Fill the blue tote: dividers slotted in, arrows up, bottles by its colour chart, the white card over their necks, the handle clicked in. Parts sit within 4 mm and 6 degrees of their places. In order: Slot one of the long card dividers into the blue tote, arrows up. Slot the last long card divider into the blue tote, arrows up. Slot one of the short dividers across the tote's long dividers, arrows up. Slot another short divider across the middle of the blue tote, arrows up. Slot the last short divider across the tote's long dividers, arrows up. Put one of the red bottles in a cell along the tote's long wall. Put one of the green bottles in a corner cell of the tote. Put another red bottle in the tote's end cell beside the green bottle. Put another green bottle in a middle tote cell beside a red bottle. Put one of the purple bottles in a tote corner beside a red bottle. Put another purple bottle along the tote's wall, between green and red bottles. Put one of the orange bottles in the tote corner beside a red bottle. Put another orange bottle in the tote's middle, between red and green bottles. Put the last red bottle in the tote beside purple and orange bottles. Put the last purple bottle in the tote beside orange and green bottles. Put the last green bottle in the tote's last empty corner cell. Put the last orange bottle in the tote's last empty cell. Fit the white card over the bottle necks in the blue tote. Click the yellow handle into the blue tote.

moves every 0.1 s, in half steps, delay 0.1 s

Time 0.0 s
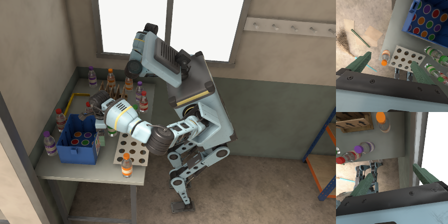C542 R486747662499600500491500600110e463729597 L439744472500600500491500600110e505706436

hold
R500494500 L500492500e494512496
R500480500e503480501 L501476502e484524495
R502462499501500502500e507464501 L500460500499500503500e480520497
R502450499e511452499 L502450499e481508503
R503446501e511448499 L503444501e481500507
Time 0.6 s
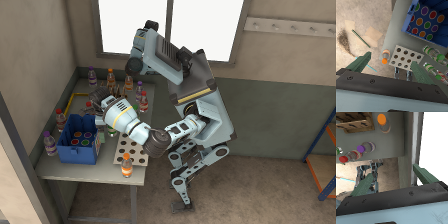C542 R486739662498600501491499600110e464721597 L439736472498600500491500600110e501709435

R501452502498500501500e511454499 L501452502e484494513
R500456500e514454497 L498456501e492480511
R500462500e516460492 L498464501e500468509
R497476499501500497500e519470488 L497480499e507466505
L497500499501500497500
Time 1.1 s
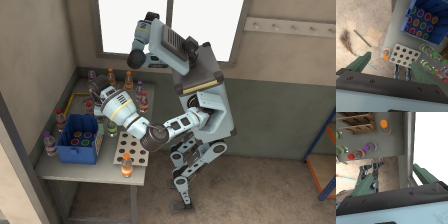C542 R487728662498600500491500600110e467711597 L439725472499600500491500600110e499705438

R497504499501500497500
L498506501
hold
hold
hold
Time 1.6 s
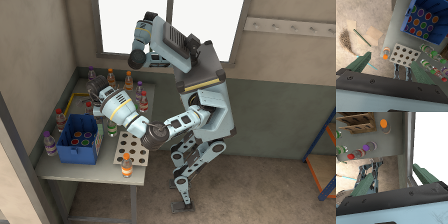C542 R486728662500600501491499600110e468710595 L439726472500600500491500600110e500703438

B500501505
B501503513
B502505523
R501498497 B503507533
B503509543
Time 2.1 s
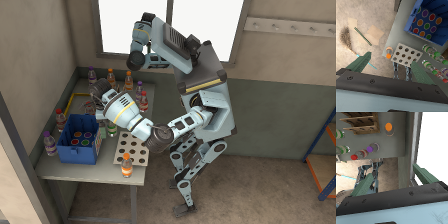C542 R479728655500600500484500599110e466710587 L445726462500600500484500599110e507703432

B503511551
B504512559
B504513564
B504515569
B505516574
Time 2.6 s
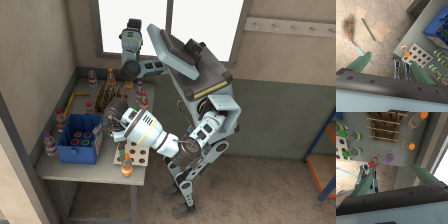C542 R461728629500600500465499594110e462710564 L466726433500600500465500594110e530703419

B505516578
B505516578
B505517579
B504516577
B504515574
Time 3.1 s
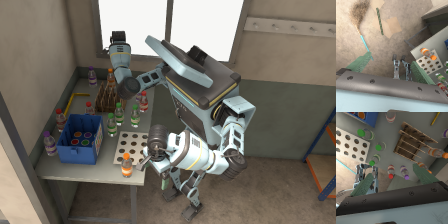C542 R443728586500600500439499579110e464710524 L507726400500600500438500579110e572703405

B504515570
B504514565
B504512559
B504511553
B503509545
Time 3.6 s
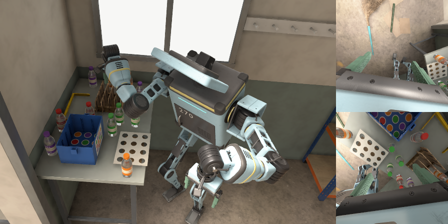C542 R440728544499600500420499559110e478710486 L551726382500600500419499559110e617703405

B502507535
B502506526
B502504516
hold
hold
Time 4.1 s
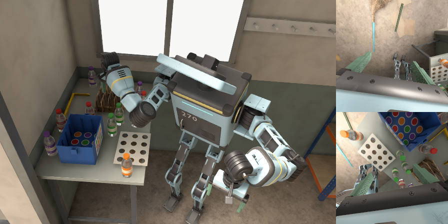C542 R442728530499600500415499552110e485710476 L566726379499600500415499552110e629703408

hold
hold
hold
hold
hold
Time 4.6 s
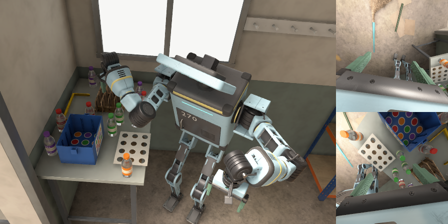C542 R441728530499600500415499552110e484710476 L566726379500600500415500552110e629703408

hold
R492514524500496500494e496478504
R483530551500492500484e477470512
R474544576500488500500e455462523
R466554593500486500489e434466533
R465558599500484500500e417480544
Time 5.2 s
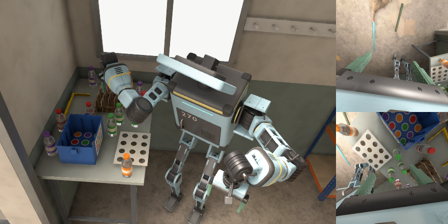C542 R437736543500600500411500546087e475702481 L566726379500600500415500552110e629703408

R465560603501482502490
R466560605503482501500
R465558603503484501489
R463562604501484502500
R463562604501482502490
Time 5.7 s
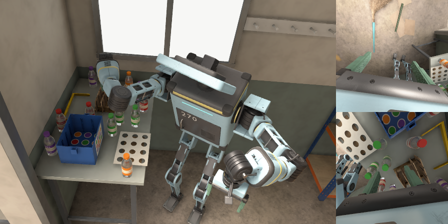C542 R428753571500600500405500532062e450703500 L566725379500600500415500552110e629703408

R464562606503482501500
R464560606502484499489
R466560605500484500500
R466560605501482502490
R466558600501484502500
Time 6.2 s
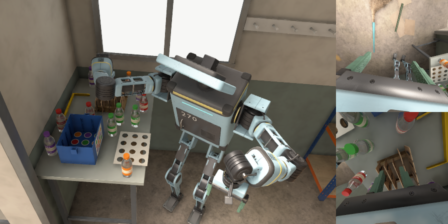C542 R418770599500600499401500516034e432709527 L566726379500600500415500552110e629703408

R467554595501484502495
R474542576503488501500
R481530555503492501500
R489514528
R498504510501498502500
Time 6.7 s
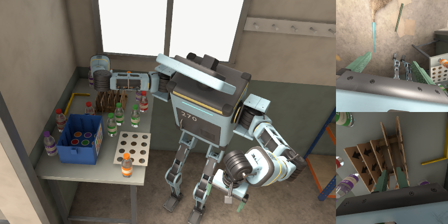C542 R411782619500600500400500505025e427714545 L566725379500600500415500552110e629703408

R500500500
hold
R499502498
R500514496
R500530491499500498496
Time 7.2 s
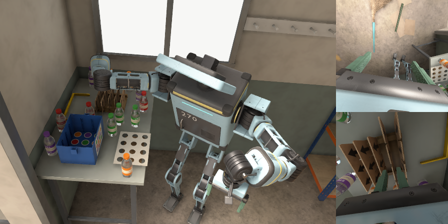C542 R411783620499600500400499504025e427714545 L566726379500600500415500552110e629703408

R500538491
R498540496500500500497
R499536498
R500532500
R500518500
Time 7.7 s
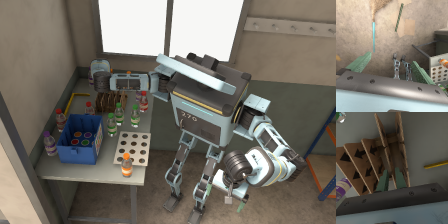C542 R411793618499600499400499504018e427717545 L566725379500600500415500552110e629703408

R500506500500500500494
hold
R500498500500500500496
hold
R500500500500500500497
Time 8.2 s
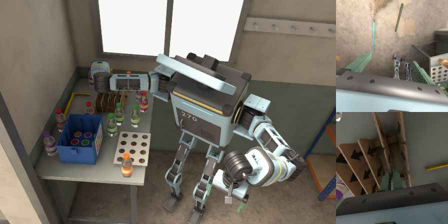C542 R411794618499600500400499504007e427718545 L566726379500600500415500552110e629703408

hold
R500496500
R500474500
R500444500500500500497
R500414500
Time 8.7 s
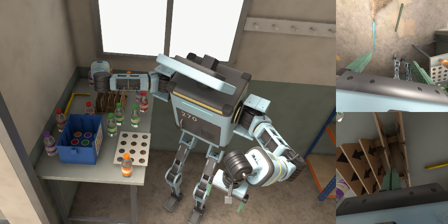C542 R411792618499600500400499504002e427717545 L566726379500600500415500552110e629703408

R499394498
R499382494500500500504
R497384486
R491396460
R484416429
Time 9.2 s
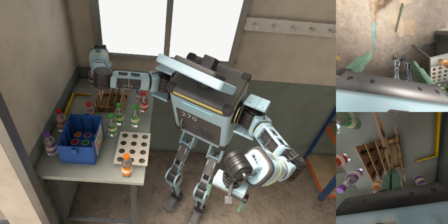C542 R411763617499600500400499504002e428708541 L566725379500600500415500552110e629703408

R478448404
R475478389
R473496384499498498500
R472500382
R473502381
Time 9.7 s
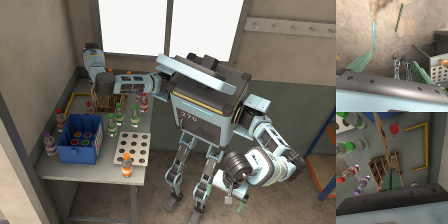C542 R405751591500600500400500504002e436704520 L566726379500600500415500552110e629703408

R474502383
R474500383
R473500381
R473502386
R473500384
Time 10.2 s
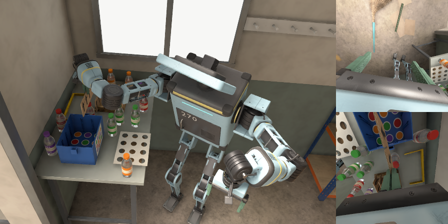C542 R397750558500600500400500503002e448707500 L566725379500600500415500552110e629703408

R473500381
R474502383500498500500
R474504387
R478506399
R485520431
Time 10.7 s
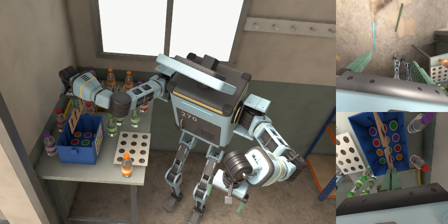C542 R390751526500600500400500502002e458710491 L566726379500600500415500552110e629703408

R491530464
R496522488498500501500
R499508498
hold
hold
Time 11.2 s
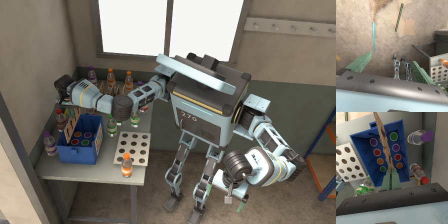C542 R387755515500600499400500502002e460712489 L566725379500600500415500552110e629703408

hold
R498516501
R498534501
R499544503
R500544500
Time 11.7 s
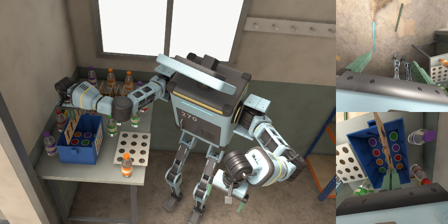C542 R387761516500600499400500503002e460716489 L566726379500600500415500552110e629703408

R502540499
R500536500
R500532500
R500530500
R500534500
